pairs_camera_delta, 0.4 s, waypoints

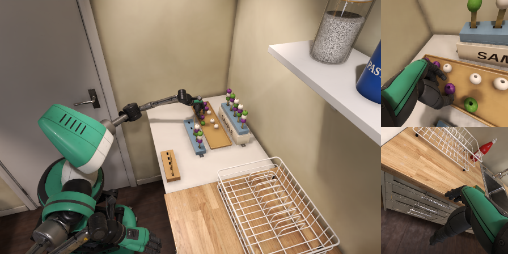R -175 425 863, 0 74 67, 100 -5 7, 96, tips 15 -12 123, 21 106 124, 4 106 125, -13 107 122, -28 104 102. L 73 -83 1547, 29 81 51, -49 59 -64, 24, tips 15 -19 124, 15 -73 126, 7 -43 74, -10 -40 66, -22 -39 60. Base. Camera 988, 0 -74 -67

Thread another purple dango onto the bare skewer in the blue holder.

R: position x=+0 y=+0 z=+0 | L: position x=+2 y=+15 z=+11 rotation rx=+0.0 ry=+0.1 rz=+0.0 grip=-10 thumb thumb_x=+0 thumb_y=-6 thumb_z=+0 index index_x=+0 index_y=+10 index_z=+0 middle middle_x=+0 middle_y=+0 middle_z=+0 ring ring_x=+0 ring_y=+0 ring_z=+0 little little_x=+0 little_y=+0 little_z=+0 | base forward=+0 left=+0 turn_left=+0.0
